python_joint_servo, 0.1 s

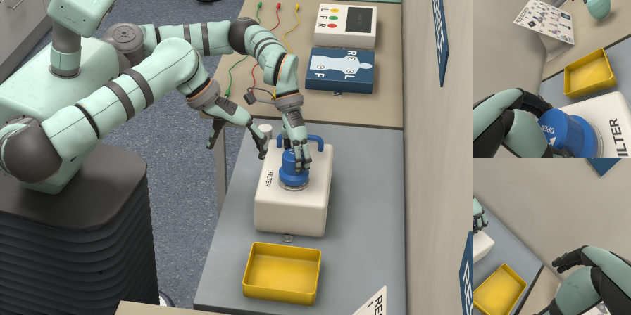R joints 132 74 -83 104 -116 95 -153, 540 -163 335, 0 0 -100, 100 9 0, 81, tips 13 -10 103, 18 89 104, 3 90 105. L joints 93 51 -59 93 104 -77 37, 596 56 162, 0 1 -100, -67 74 1, 47, tips 10 -10 104, 19 -69 105, 4 -70 105. Torso joints 159. Base. Camera 896 -1144 1091, -27 75 -60, 95 33 -2
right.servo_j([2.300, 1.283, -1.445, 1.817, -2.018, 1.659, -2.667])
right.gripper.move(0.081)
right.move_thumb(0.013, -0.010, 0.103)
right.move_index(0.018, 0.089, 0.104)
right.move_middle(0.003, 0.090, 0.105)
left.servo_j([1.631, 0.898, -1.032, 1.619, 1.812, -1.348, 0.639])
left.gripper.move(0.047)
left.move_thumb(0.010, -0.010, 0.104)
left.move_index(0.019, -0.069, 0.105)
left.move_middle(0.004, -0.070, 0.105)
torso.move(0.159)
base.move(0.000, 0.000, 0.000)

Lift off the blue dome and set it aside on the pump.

right.servo_j([2.300, 1.284, -1.445, 1.818, -2.018, 1.659, -2.667])
left.servo_j([1.749, 0.899, -1.186, 1.719, 1.619, -1.473, 1.337])
left.gripper.move(0.032)
left.move_thumb(0.015, -0.033, 0.100)
left.move_index(0.017, -0.053, 0.103)
left.move_middle(0.004, -0.061, 0.104)
